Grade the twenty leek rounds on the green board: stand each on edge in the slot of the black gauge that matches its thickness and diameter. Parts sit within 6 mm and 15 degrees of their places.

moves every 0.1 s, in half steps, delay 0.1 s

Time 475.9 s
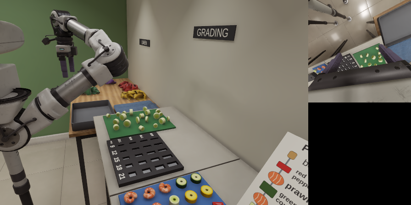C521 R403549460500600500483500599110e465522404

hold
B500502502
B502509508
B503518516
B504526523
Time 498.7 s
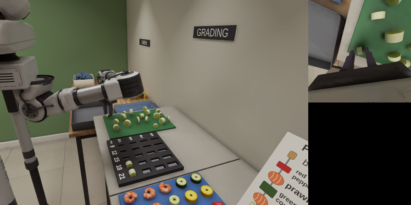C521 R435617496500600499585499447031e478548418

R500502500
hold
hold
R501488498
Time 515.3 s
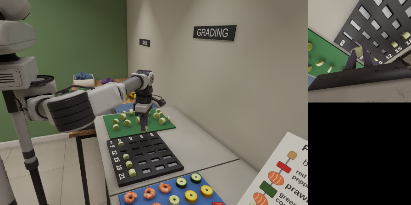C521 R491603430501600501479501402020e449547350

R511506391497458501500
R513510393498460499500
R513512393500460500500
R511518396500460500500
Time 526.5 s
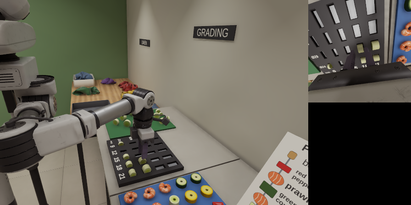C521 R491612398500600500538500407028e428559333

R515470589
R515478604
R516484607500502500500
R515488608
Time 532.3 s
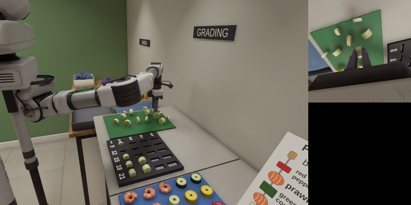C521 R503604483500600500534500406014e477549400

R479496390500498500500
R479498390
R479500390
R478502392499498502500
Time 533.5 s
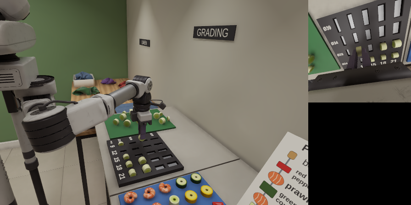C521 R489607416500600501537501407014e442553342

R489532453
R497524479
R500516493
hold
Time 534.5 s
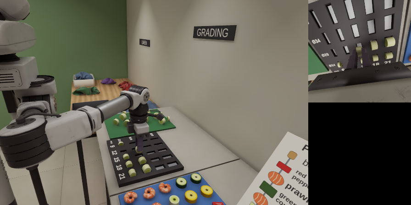C521 R487613407500600500537500407014e433558335

R498522499
R498524499
R500520500500498500500
R500514500
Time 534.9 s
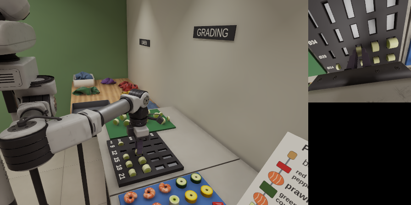C521 R487617407500600500537500407014e433560335

hold
R500502500
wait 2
R500500500500500500511
hold
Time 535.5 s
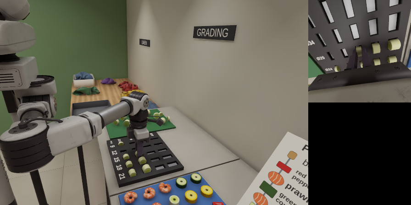C521 R487619407500600500538500407014e433561335

hold
hold
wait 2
R500492500
R500478500
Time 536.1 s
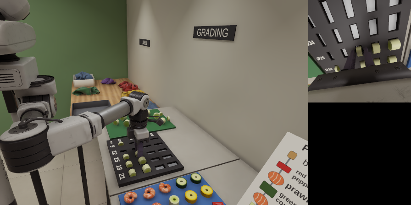C521 R487619407500600500538500407025e433561335

R501464506
R503454514
R512454538500500500503
R519460568500498500500
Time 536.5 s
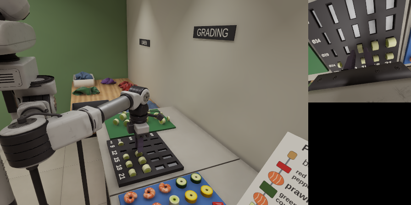C521 R487612408500600500538500407025e433557336

R526470594
R527478607500498500500
R528484610500498500500e585486579
R527488611500496500500e580492583
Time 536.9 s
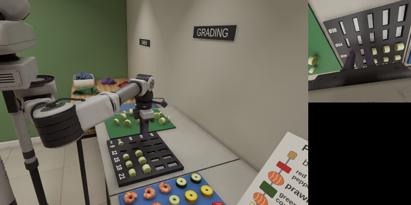C521 R492605425500600500539500408028e448552347

R530492611e574494589
R530494611500496500500
R530496611
R527498611501496498500
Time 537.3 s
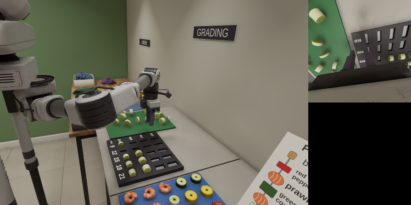C521 R498604448499600499541500409028e464550366

R527500611
R530502611501498498500
R530504611500498500500
R530506611501496498500
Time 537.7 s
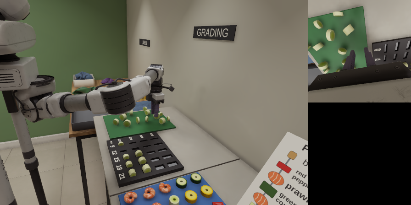C521 R504603472500600499543500410028e474549387

R528510610501496498500
R529514608
R525518596500498500500
R520520574
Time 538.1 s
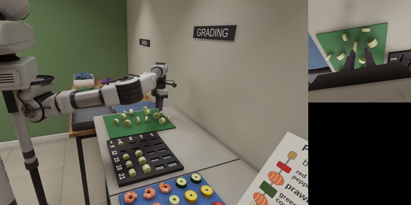C521 R510605494500600499545499410028e478551411

R513518546501498498500
R510514522
R505510508
hold
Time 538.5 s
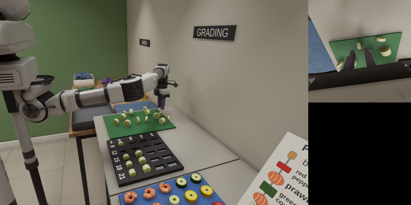C521 R513609506500600499546499411028e478554423

hold
hold
hold
hold
R500512500
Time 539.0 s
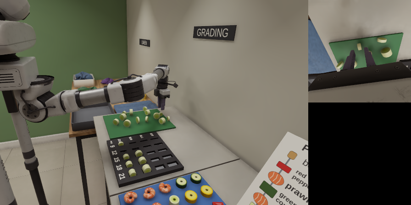C521 R513610506500600499546499411028e479554423

R500526500
R500536500
R500534500
R500526500
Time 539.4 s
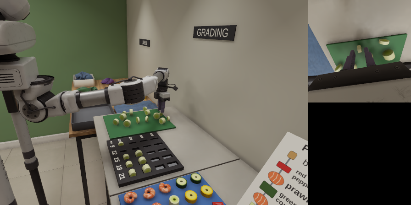C521 R513615506500600499546499411028e479556423

R500516500500500500482
R500508500
R500506500
hold
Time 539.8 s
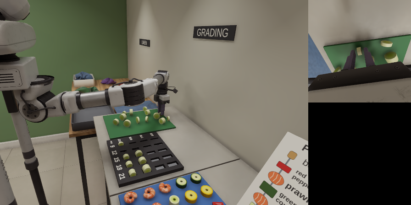C521 R513618506500600499546499411019e479558423

hold
R500502500500500500497
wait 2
R500486500
R498470499
R495452490
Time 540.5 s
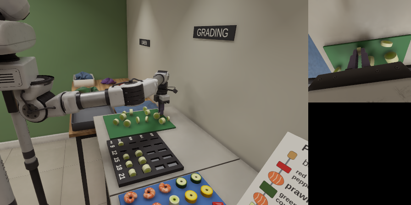C521 R513617506500600499546499411011e479558423

R487446475
R476450445500502500500
R464460418
R456472401500504500500e492488389
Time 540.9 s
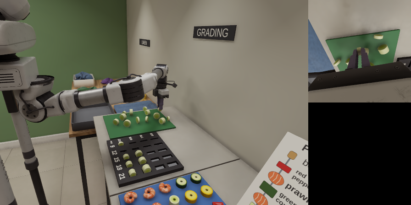C521 R511607500501600499545499411011e479552417

R453482395e486492387
R451490394501504503500
R451492394
R449496393499502502500
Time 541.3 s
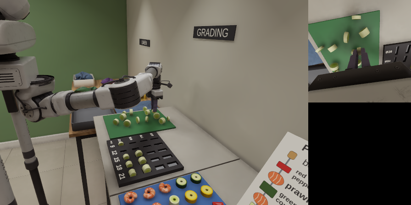C521 R501603479501600500543500410011e476549393

R450500391499504502500
R451502394499504502500
R451504394
R451506394499502502500
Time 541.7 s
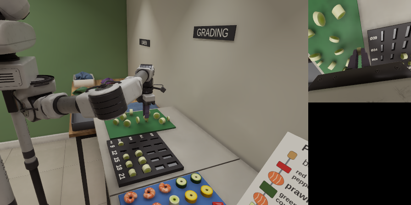C521 R491602458500600500541500409011e467548371

R450510391499504502500
R451512394
R451516394499504502500
R452522396
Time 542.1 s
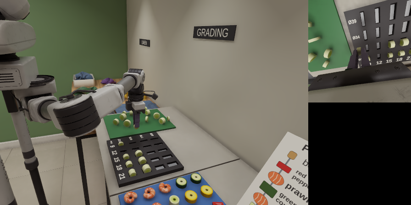C521 R480604436500600500539500408011e451550351

R456528401500502500500
R467534425500502500500
R477536450
R489528476
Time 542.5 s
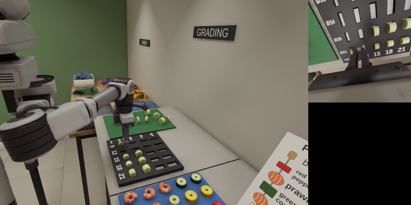C521 R471609416500600501538501407011e432555335

R496518491
R501508498
hold
hold
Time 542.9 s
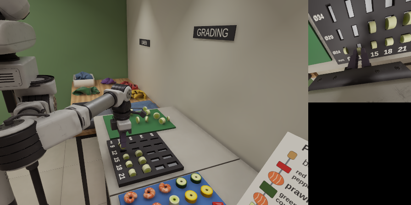C521 R470613413500600500538500407011e428558333

R500506500e503508502
R502514501500502500500e504514500
R501522503
R500524500
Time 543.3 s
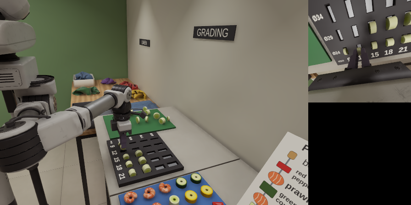C521 R470615413500600500537500407011e429559333

R500520500
R500512500
R500506500
hold
